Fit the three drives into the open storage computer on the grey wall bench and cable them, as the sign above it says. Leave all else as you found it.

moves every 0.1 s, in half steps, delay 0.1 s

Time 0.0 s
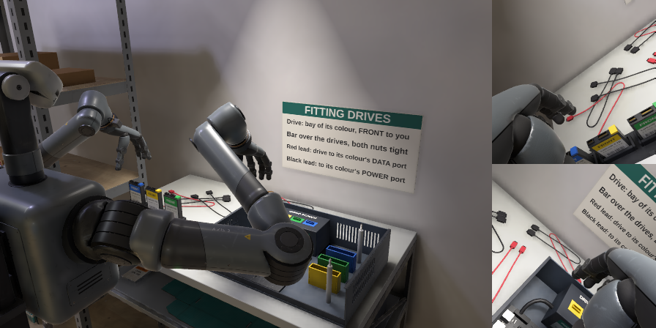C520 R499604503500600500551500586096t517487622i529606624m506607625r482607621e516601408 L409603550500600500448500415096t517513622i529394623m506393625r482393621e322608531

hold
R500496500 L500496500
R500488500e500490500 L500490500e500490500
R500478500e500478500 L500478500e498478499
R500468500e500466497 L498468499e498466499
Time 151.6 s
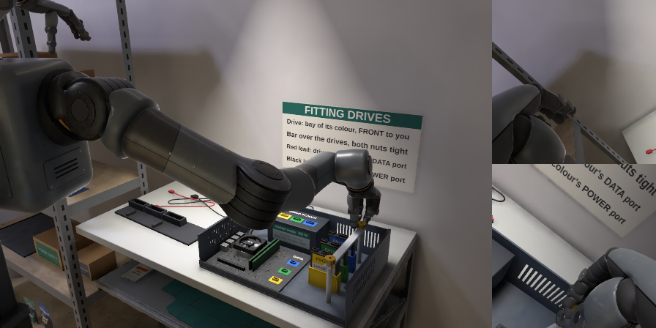C520 R571627484499600500559501581004t523540623i524556624m506566624r487540565e504565394 L376512545508597525451525416096t517513622i529394623m506393625r482393621e293532509

R514498493r500500497
Ri499491497r500500497
Rr500500497
Rr500500497
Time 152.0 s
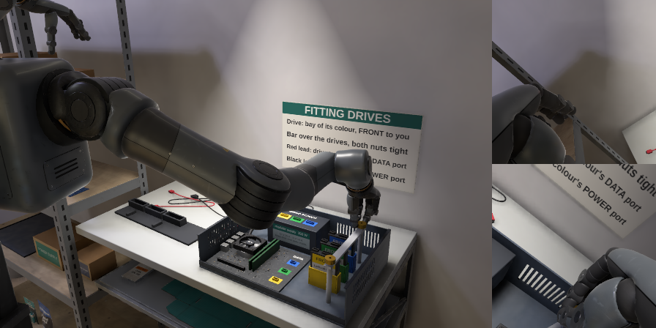C520 R571627484499600500559500581001t523542623i524554623m506565624r487540561e504565394 L376512545508597525451525416096t517513622i529394623m506393625r482393621e293532509

hold
Rr500501498
R514498493501504498500
R514498493500528497500
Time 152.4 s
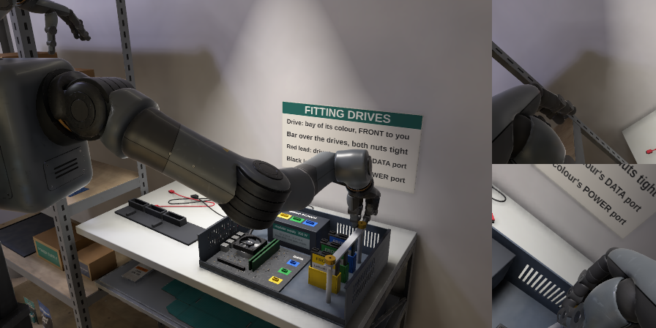C520 R571627484499600500559500581001t523542623i524554623m506565624r487541558e504565394 L376512545508597525451525416096t517513622i529394623m506393625r482393621e293532509

R514498493498556499500r500501499
R517498493500570500500
R517498493498570499500
R516498490498548499500
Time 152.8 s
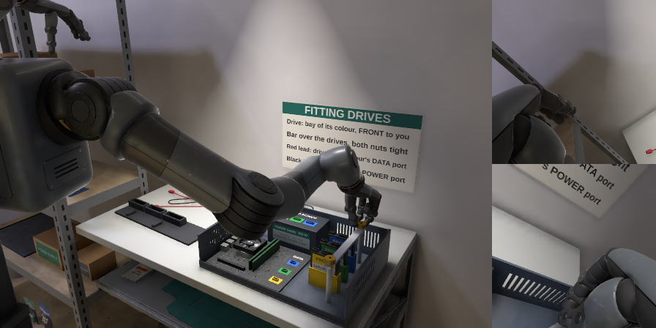C520 R571627485499600501584500554002t521541623i524553623m506567624r487542557e501570396 L376512545508597525451525416096t517513622i529394623m506393625r482393621e293532509

R516500487498522499500 L507498495
Rr500501499
hold
R510498482498504499500t499521490
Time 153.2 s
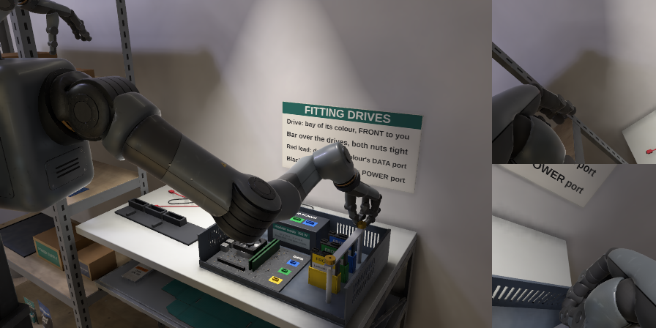C520 R572627486500600501591500542000t521544622i524555624m506564624r486543557e500573399 L376512545508597525451525416096t517513622i529394623m506393625r482393621e293532509

R510498482t498512494i500496498m500493497r500499502
R510496482t496493500i501507500m500502499r500499505
R509494481t495477502i501515501m500508501r500498509
R507492482t494474502i501515501m500509501
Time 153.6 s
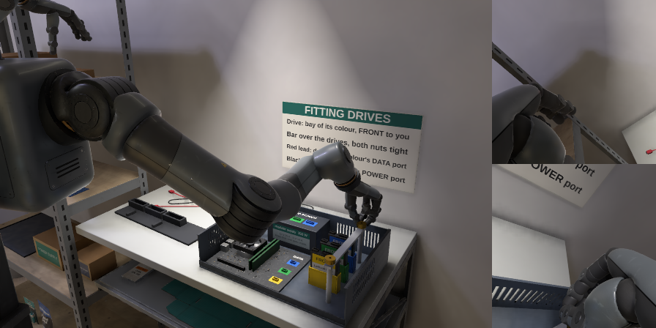C520 R572627485500600501591500541001t523545621i525559624m506565623r487542560e500573399 L377512545508597525451525416096t517513622i529394623m506393625r482393621e293532509

Rt491470502m500508501r500499505
Rt489473501m500503500
R503498497t496491500 L498498496
R500500506t500502501r500500501 L499500502
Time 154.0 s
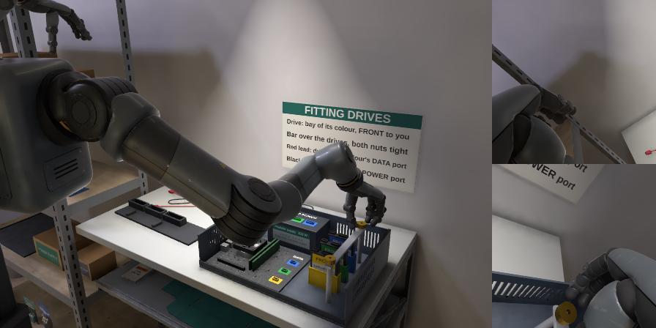C520 R573626482500600500592500540042t515515623i526573625m506573625r487540566e500573397 L377511544508597525451526417096t517513622i529394623m506393625r482393621e294532510

R499500510t502506501 L496502505
R496500507500498500500t502506500
R499498502t501503500 L497500497
R500498497500500500500
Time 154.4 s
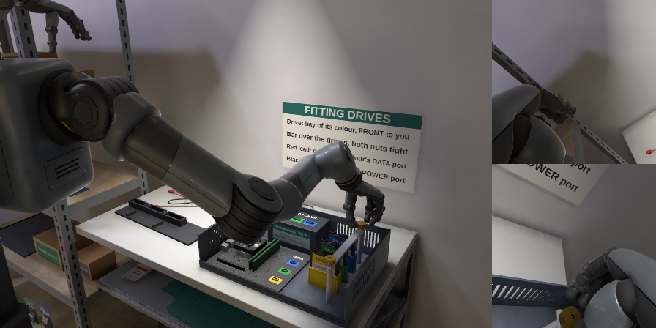C520 R573626484500600500591500541037t517520624i526573625m506573624r487541567e500573398 L376512545508597525451525417096t517513622i529394623m506393625r482393621e293533509

Rt500502500i500497500m500498500 L501500498
R501502496t500505500i499494500m500495500 L504500501
R500504497t500505500
Rt500505500i499494500m500495500
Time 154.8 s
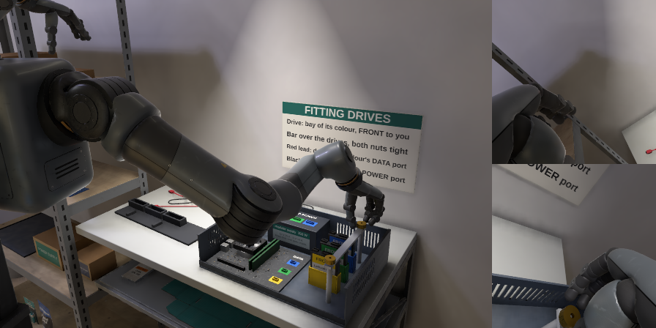C520 R573626483500600500591500541030t517523624i525569625m506570625r487541567e500573398 L377512544508597525451525416096t517513622i529394623m506393625r482393621e293532509

R500500497t500505500i499494500m500495500
Rt500504500i499494500m500495500
Rt500504500i499493500m500495500
Rt500505500i500498499m500495500
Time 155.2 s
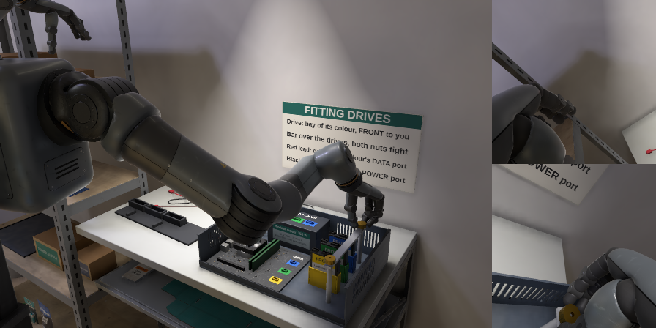C520 R573626483500600500591500541019t517528624i525563625m506564625r487541567e500573398 L377512544508597525451525416096t517513622i529394623m506393625r482393621e293532509

Rt500500499i500499499m500495500
Rt501505499i499494498m500499499 L500500500
R498500499500504500500t501514496i499488497m500495497r500500498
R498500499500528500500t502521494i499485496m500492496r500500497
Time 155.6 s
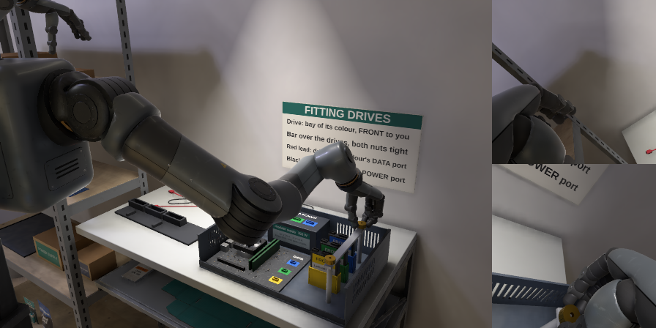C520 R573626483500600500591500540017t517528624i525562625m506562625r487541567e500573398 L377512544508597525451525416096t517513622i529394623m506393625r482393621e293532509

R500500500500554500500t502523492i499485495m500490496
R500500500500566500500t503520494i499486496m500492497r500500497
R501500498499566502500t505522492i499486495m500490495r500500497
R500500497499544502500t506523492m500488495
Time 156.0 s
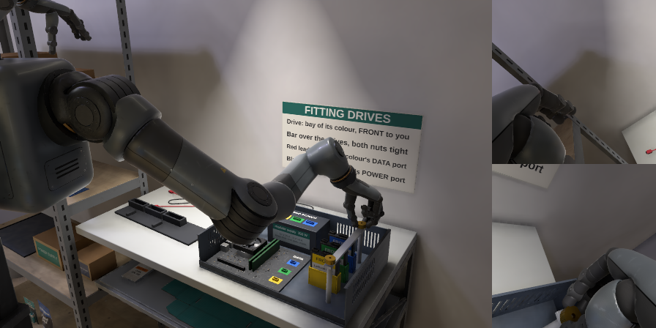C520 R573626484500600501600500503014t515531623i525559625m506563625r487541563e499577405 L377512545508597525451525416096t517513622i529394623m506393625r482393621e293532509

R500500494498518499500t506525491m500486494r500500497
hold
Rr500500497
R500500494499504502500t507525491r500501497
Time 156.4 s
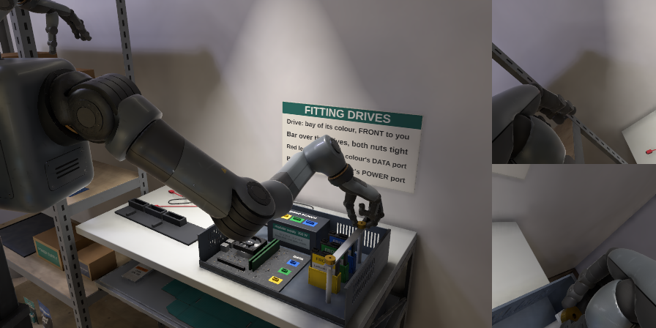C520 R573626484501600500599499490013t514531623i524558625m506563625r487541560e498579410 L377512545508597525451525416096t517513622i529394623m506393625r482393621e293532509

R500500494499528502500
R501500493500554500500
R500500494500568500500r500501499
R500500494499568502500
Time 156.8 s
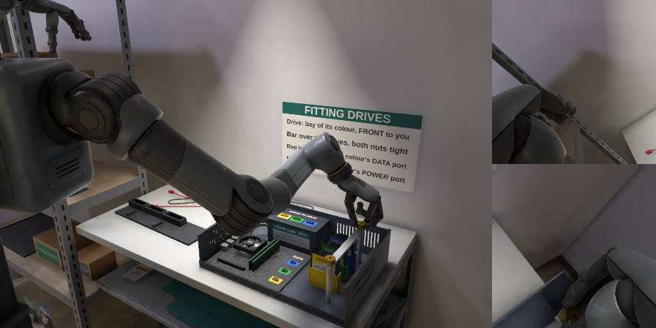C520 R574626484500600501593500464013t513531623i524558625m506563625r487542557e498580416 L377512545508597525451525416096t517513622i529394623m506393625r482393621e293532509

R498500493499546502500t510525491m500485493r500501499e501490548
Rt506524491i499490497m500483493
Rt504523491m500482492
hold
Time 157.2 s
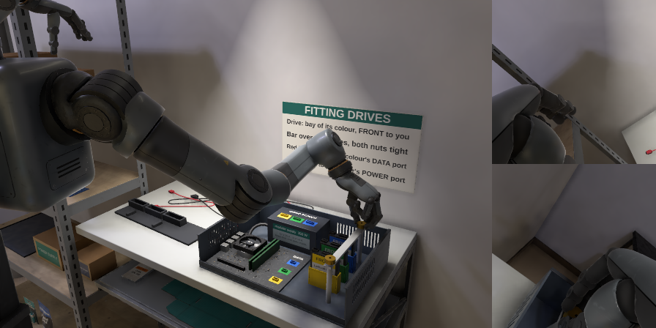C520 R574627485501600501581500441009t518533623i524555624m506564625r486543556e497579427 L377512545508597525451525416096t517513622i529394623m506393625r482393621e293532509

Rt502519493i499493497m500485494
R494496489t501507498i500497499m500494498
R494494489t500499500i500501500m500501500
Rt500499500i500501500m500501500
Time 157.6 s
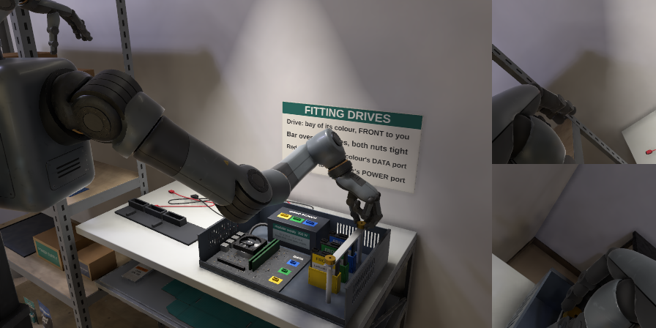C520 R574626485500600501581500441011t518533623i524556624m506564625r486543556e497579427 L377512545508597525451525416096t517513622i529394623m506393625r482393621e293532509

Rt500498500i500502500m500501500
Rt500498500i500502500m500501500
R495494488t500495500i501506499m500504499r500500501
R491482479497492500500t499490500i502516499m500510499r500499505
